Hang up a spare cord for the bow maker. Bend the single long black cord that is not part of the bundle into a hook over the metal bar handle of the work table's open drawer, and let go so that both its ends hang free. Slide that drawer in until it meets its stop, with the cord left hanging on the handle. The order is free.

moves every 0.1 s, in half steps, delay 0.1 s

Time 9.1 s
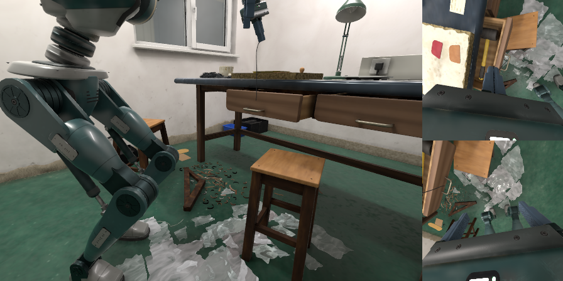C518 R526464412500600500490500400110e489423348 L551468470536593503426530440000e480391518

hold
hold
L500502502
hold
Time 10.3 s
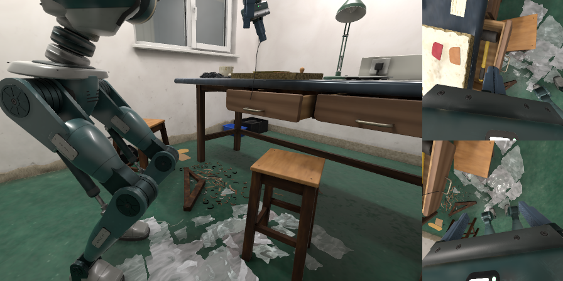C518 R526464412500600500490500400110e489423348 L552468469537593503426531440000e481392518

hold
hold
hold
hold
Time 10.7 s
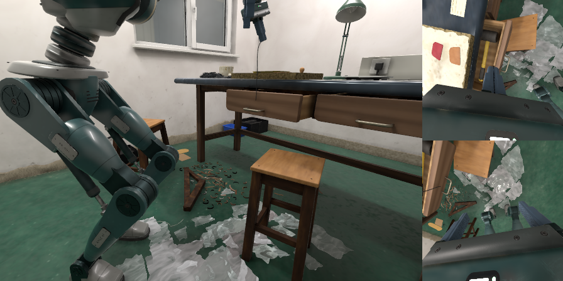C518 R526464412500600500490500400110e489423348 L552468469537593503426531440000e481392518

hold
hold
hold
hold
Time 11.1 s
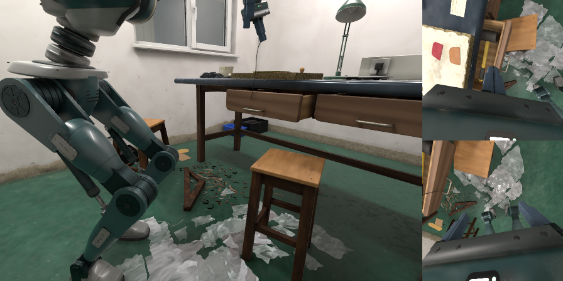C518 R526464412500600500490500400110e489423348 L552468469537593503426531440000e481392518

hold
hold
hold
hold
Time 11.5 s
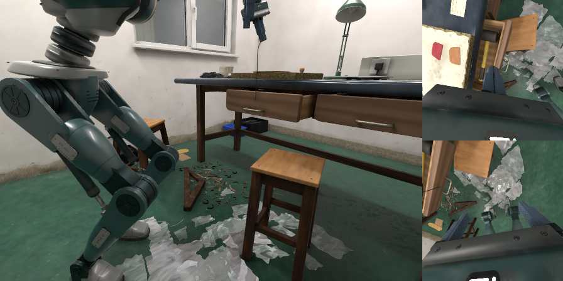C518 R526464412500600500490500400110e489423348 L552468469537593503426531440000e481392518

hold
hold
hold
hold
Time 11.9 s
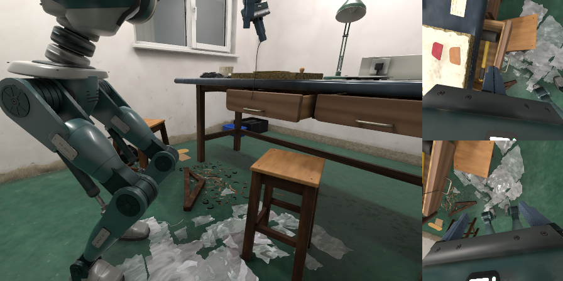C518 R526464412500600500490500400110e489423348 L552468469537593503426531440000e481392518

hold
hold
hold
hold
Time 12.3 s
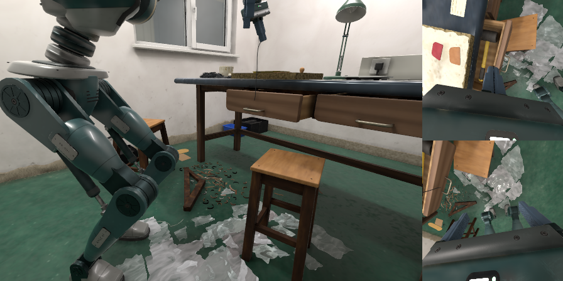C518 R526464412500600500490500400110e489423348 L552468469537593503426531440000e481392518

hold
hold
hold
hold
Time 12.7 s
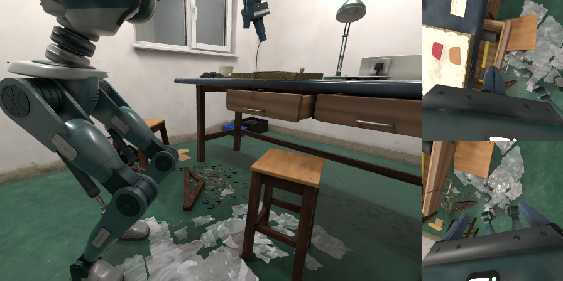C518 R526464412500600500490500400110e489423348 L552468469537593503426531440000e481392518

hold
hold
hold
hold
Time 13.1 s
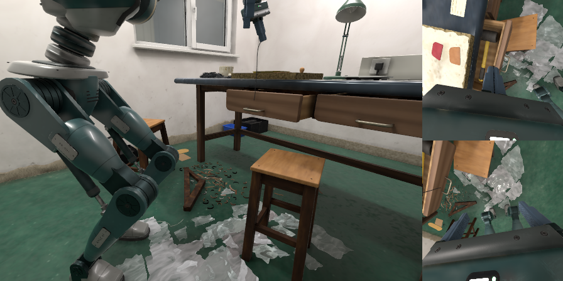C518 R526464412500600500490500400110e489423348 L552468469537593503426531440000e481392518

hold
hold
hold
hold
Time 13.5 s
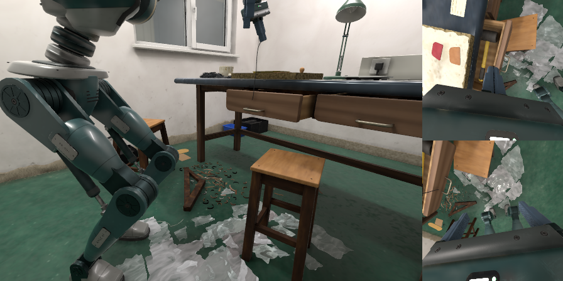C518 R526464412500600500490500400110e489423348 L552468469537593503426531440000e481392518

hold
hold
hold
hold
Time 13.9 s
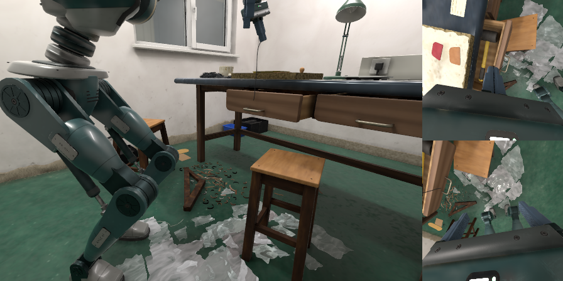C518 R526464412500600500490500400110e489423348 L552468469537593503426531440000e481392518

hold
hold
hold
hold
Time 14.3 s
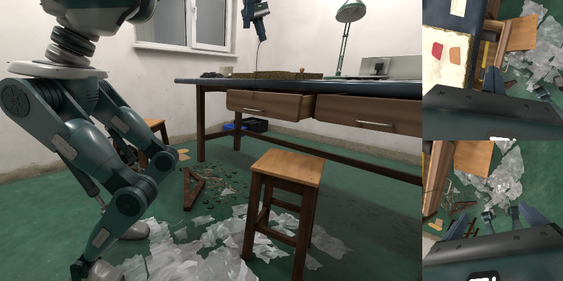C518 R526464412500600500490500400110e489423348 L552468469537593503426531440000e481392518

hold
hold
hold
hold
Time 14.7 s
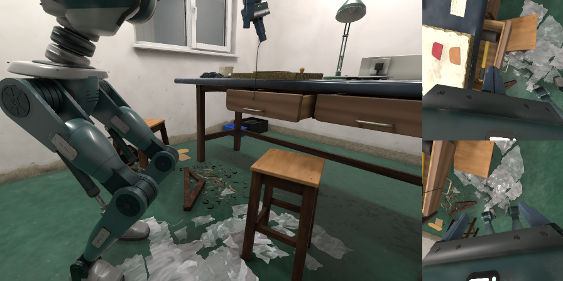C518 R526464412500600500490500400110e489423348 L552468469537593503426531440000e481392518

hold
hold
hold
hold
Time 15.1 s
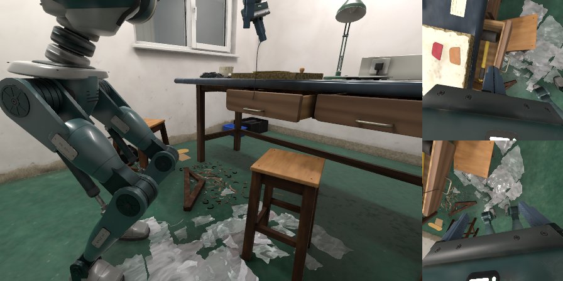C518 R526464412500600500490500400110e489423348 L552468469537593503426531440000e481392518

hold
hold
hold
hold
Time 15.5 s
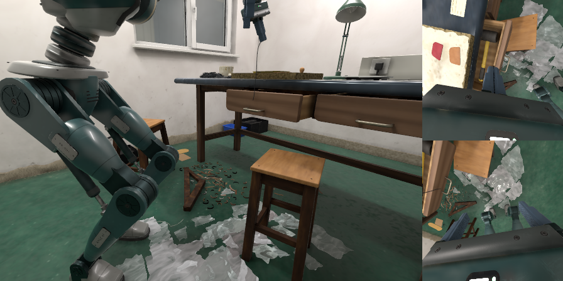C518 R526464412500600500490500400110e489423348 L552468469537593503426531440000e481392518

hold
hold
hold
hold
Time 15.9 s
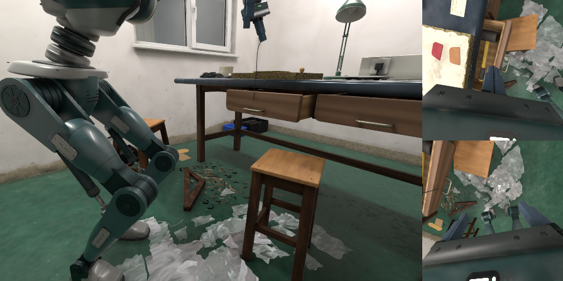C518 R526464412500600500490500400110e489423348 L552468469537593503426531440000e481392518

hold
hold
hold
hold
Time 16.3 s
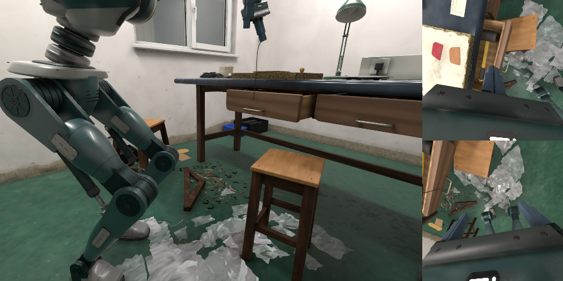C518 R526464412500600500490500400110e489423348 L552468469537593503426531440000e481392518

hold
hold
hold
hold
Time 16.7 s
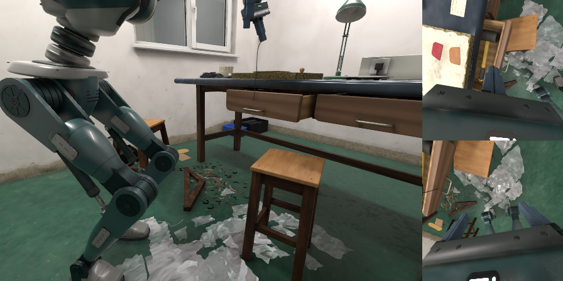C518 R526464412500600500490500400110e489423348 L552468469537593503426531440000e481392518

hold
hold
hold
hold
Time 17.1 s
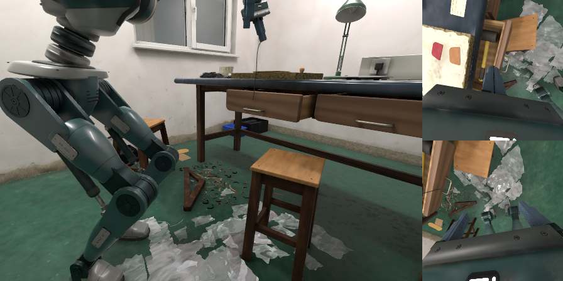C518 R526464412500600500490500400110e489423348 L552468469537593503426531440000e481392518

hold
hold
hold
hold
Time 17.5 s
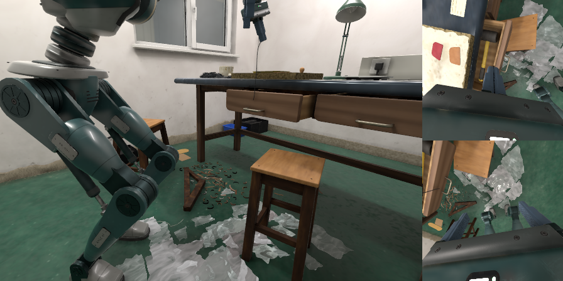C518 R526464412500600500490500400110e489423348 L552468469537593503426531440000e481392518

hold
hold
R500506500e500506500 L500506500e500506498
R500516500e500516500 L500516500e500516498
